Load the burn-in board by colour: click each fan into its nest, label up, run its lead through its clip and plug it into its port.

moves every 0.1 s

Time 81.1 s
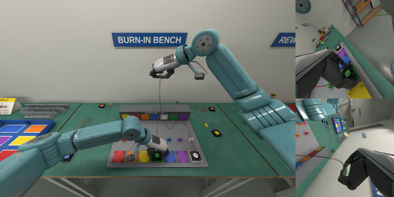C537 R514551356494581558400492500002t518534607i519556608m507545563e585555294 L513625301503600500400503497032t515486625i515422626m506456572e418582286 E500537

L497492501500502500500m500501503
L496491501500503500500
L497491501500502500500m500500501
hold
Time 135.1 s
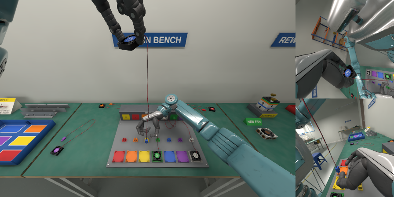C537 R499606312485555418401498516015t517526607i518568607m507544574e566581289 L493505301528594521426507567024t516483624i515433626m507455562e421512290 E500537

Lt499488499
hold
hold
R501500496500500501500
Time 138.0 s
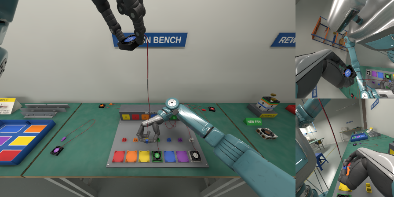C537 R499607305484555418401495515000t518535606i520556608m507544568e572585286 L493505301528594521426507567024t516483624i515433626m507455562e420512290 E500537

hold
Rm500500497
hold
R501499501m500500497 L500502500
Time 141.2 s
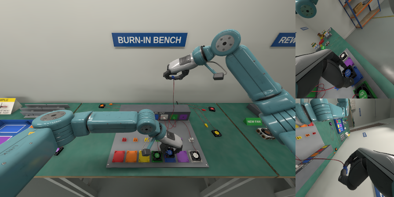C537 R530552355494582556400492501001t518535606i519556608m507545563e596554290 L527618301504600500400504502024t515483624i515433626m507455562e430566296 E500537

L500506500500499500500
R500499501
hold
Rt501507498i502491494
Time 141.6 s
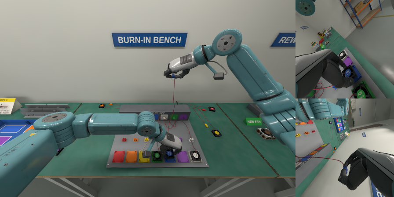C537 R530551356494581558400492500001t518535606i519556608m507545563e596554289 L527620301504600500400504501024t515483624i515433626m507455562e430567296 E500537

hold
hold
L501502501e501497501
L502504501
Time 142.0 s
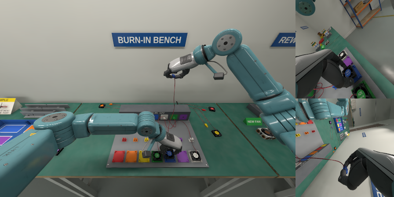C537 R530551356494581558400492501002t517534607i519555607m507545563e596554289 L527620302504600500400504501024t515483624i515433626m507455562e430567296 E500537

L503507500500499500500
L503509500
L502509500
L501508500
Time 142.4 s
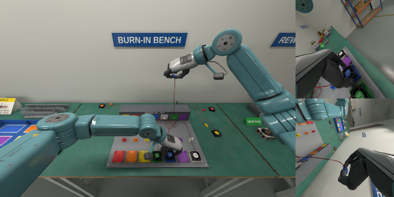C537 R530551356494581558400492501002t517534607i519555607m507545563e596554289 L528623302504600500400504500024t515483624i515433626m507455562e432568295 E500537

L501505500
L500503500t499492499i501508498
Lt500498500i500502500
Lt500501500i500499500
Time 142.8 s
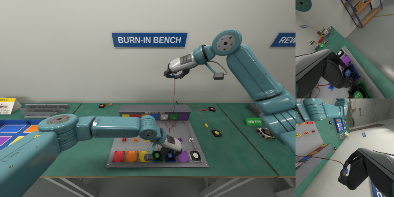C537 R530551356494581558400492501002t517534607i519555607m507545563e596554289 L529625302504600500400504500025t515484624i515433626m507455562e432569295 E500537

Lt500501500i500499500
Lt500502500i500498500
Lt500502500i500498500
Lt500505500i500492500m500501503
Lt500503500i500491499m500501506
Lt501500500
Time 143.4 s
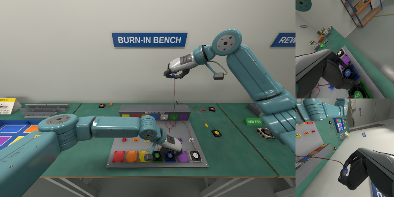C537 R530551356494581558400492501002t517534607i519555607m507545563e596554289 L528625302504600500400504500033t515488624i514424626m507456565e432569295 E500537

Lt501497500i501498500m499500506
Rt501508496 L500499500t500496500m499500506
L499496500
L498492500m500500503
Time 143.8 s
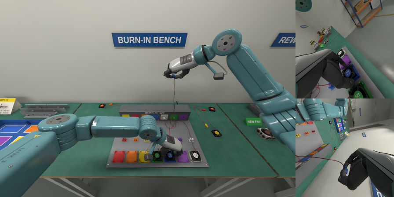C537 R530551356494581558400492501002t517534607i519555607m507545563e596554289 L528624302504600500400504500031t515485624i515422626m506456573e432569295 E500537

L497491500500501500500
L498492500
L499495501
hold
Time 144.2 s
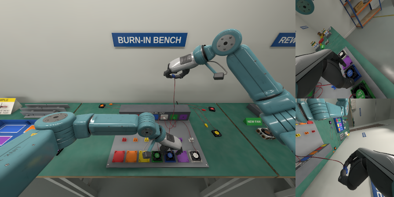C537 R530551356494581558400492501002t517534607i519555607m507545563e596554289 L527621302504600500400504501031t515485624i515422626m506456574e431567296 E500537

L500500500
Lt500496500i500504500
Lt500491500i500510500
Lt500489500i500513500
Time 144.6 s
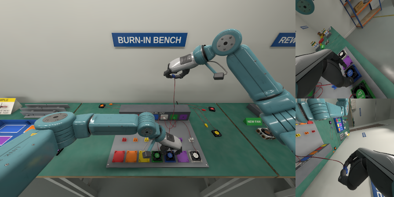C537 R530551356494581558400492501002t517534607i519555607m507545563e596554289 L527621302504600500400504501022t515479624i515429626m506456574e431567296 E500537

Ri502492496 Lt500489500i500509500
Lt500494500i500507500
Lt500497500
Li500503499
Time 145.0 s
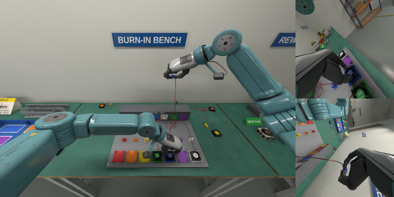C537 R530551356494581558400492501001t517534607i521555607m507545563e596554289 L527621302504600500400504501010t515471624i516437626m506456574e431567296 E500537

Lt500495499i500506498m500500499
L500501500t500498500i499500500m500500501
Rt502508496 L500504500
L500508500m500500501
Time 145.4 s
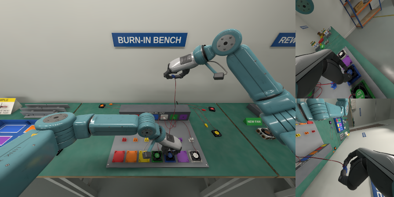C537 R530551356494581558400492501001t517534606i521555607m507545563e596554289 L527622302504600500400504501007t515469624i515438626m506456575e431567295 E500537

L500511500i500499500
L500514500t500499500
L499517500
L499519500
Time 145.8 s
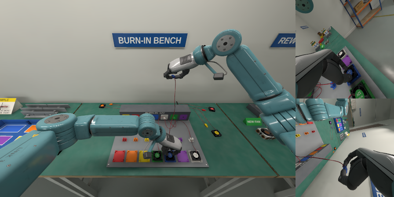C537 R530551356494581559400493500001t518534606i521555608m507545563e597554290 L528623302504600500400504500008t515470624i516438625m506456575e431568296 E500537

hold
Lt499497500
R501501502 L501501501t499498500i499498500
Rt503508496i499492495 Lt499497500i499497500
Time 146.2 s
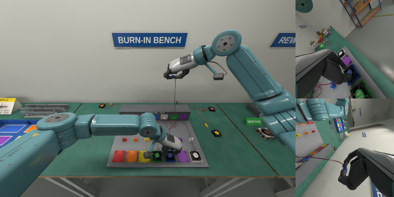C537 R530551356494581558400492501001t518534606i521555607m507545563e596554289 L528622302503600500400503501007t515469624i515438625m506456575e432568295 E500537

hold
Lt500499500i500499500
Ri501493496 Lt501500500
Lt501501500i500501500
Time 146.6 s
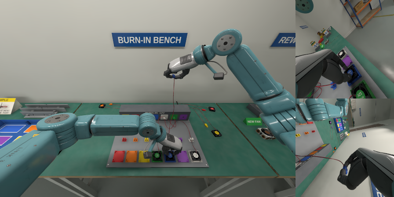C537 R530551356494581558400492501002t519534606i519555607m507545563e596554289 L528623302504600500400504500007t515469624i515437625m506456575e431568295 E500537

Li500500501
L499497500t501504500i500497500
L498490500t501502500i500499500
L496481501500499500500t500495500i500506500
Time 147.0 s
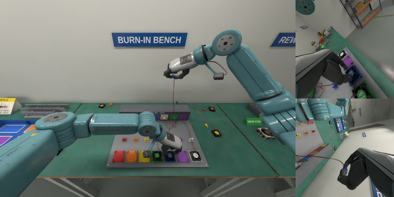C537 R530551356494581558400492501002t520534606i519555607m507545563e596554289 L527620302504600500400504500010t515471624i515436626m506456575e431567295 E500537

L493475502500498500500t500495500i500505500
L485477508500494499500t500495500i501506500
L474485516500489500500t500496500i501506500
L468492524500486500500t500496500i501506500
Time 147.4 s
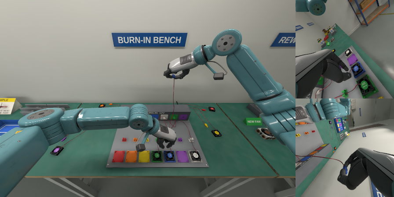C537 R530551356494581558400492500002t520534606i519555607m507545563e597554289 L519612307504600501401504489000t515464624i516443626m506456575e424563296 E500537

L466495529500486500500t500496500i501507500e471492493
L466497533500489500500t500496500e474492493
L467497536500491500500t499496500
L472498533500493500500t500495500
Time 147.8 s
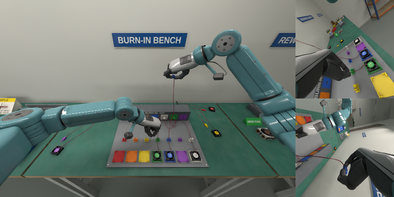C537 R530551356494581558400492501002t520534606i519555607m507545563e597554289 L505610321504600501404504473000t515461625i517448626m506456575e413560293 E500537

L479498526500495500500t500496499i500505499m500500499
L488499515500497500500t501492497i501509497m500500497
L495500506t500496498i501506498
Rt500508496 Lt500496499i500502499m500500497
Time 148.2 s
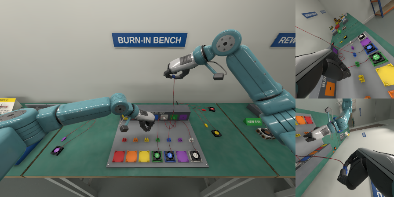C537 R530551356494581558400492501002t519534606i519555607m507545563e596554289 L501610327504600501405505470000t515461625i517451625m506456572e410560292 E500537

Lt500496499i500499500m500500499
Lt500496499m500501501
Lt500497499i500498500
Lm500500502
hold
Lt500496499
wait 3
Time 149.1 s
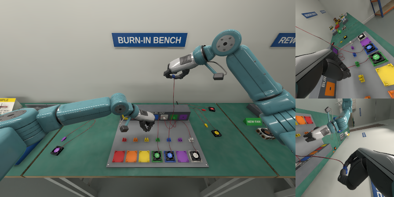C537 R530551356494581558400492501001t519534606i519555607m507545563e596554289 L501610327504600501405505470000t515462625i517450625m506456573e410560292 E500537

Lt500497499
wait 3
Lt500496499
hold
hold
L505501497t500497499
L513503494502501500500
R500500500501500500500 L524505490503502500500
L534506487504503499500
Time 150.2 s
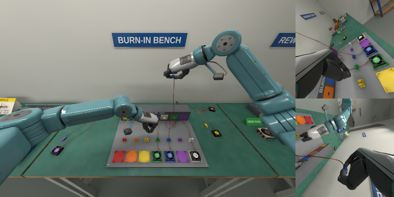C537 R530551356494581559400493500001t519534606i519555607m507545563e597554289 L506611324504600504404505471000t515462625i517450625m506456573e413561293 E500537

R501500500501500500500 L540507485505504499500t500496499
L542508484506504498500e530507507
R500500500501500500500 L538508488505503498500
Rt499508496 L530508494504502499500t500497499
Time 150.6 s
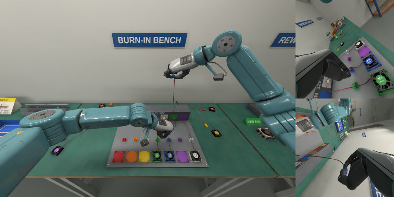C537 R530551356494580560400493500001t519534606i519555607m507545563e597554289 L523614319507599511403509477000t515462625i517450625m506456573e426564296 E500537

R499501499501500500500 L520509503i500498500
L510509511
R500501500501500500500 L504508515
R500502501 L502507514
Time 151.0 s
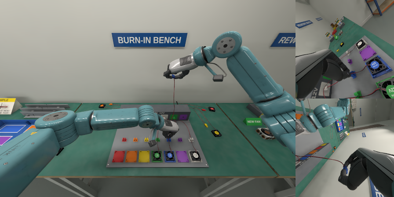C537 R530551356494579561400493500001t517534606i519556607m507545563e597555289 L529618322507599512403510478000t515462625i517450625m506456573e432566296 E500537

R500505501501500500500 L502507513m500500499
R500508502 L502507511t501490497i502507497m500500497
R500511502 L502508508t501486496i502511496
R501513503 L501510505m500500497
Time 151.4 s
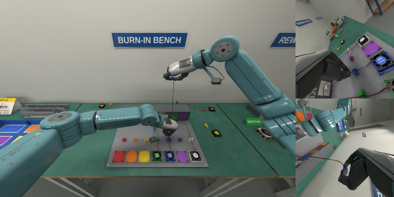C537 R530555357494579562400493500001t517534606i519556607m507545563e598557288 L530621327507599512403510478000t514461625i519452624m506456571e435567296 E500537

R501516504 L500511503m500500497
R500521505 L500511501m500500497
R500528507 L500509501t502487496i500510496m500500497
R500536508 L500506500m500500497
